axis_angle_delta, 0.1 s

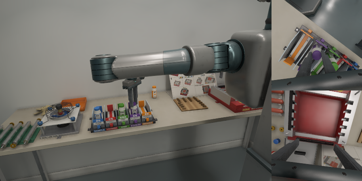R 603 -299 169, 0 0 -100, 0 100 0, 128. L 394 529 136, 0 0 -100, -69 72 0, 32. Base. Camera -518 654 601, 91 -14 -38, -18 -98 -6

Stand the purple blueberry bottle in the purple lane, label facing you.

right position: 0.0 0.0 0.0; rotation: 0.97 0.23 0.01 0.1
left position: 0.0 0.0 -0.1; rotation: -0.91 -0.36 -0.21 0.1; gripper: 4.9
base: 0.0 0.0 0.0
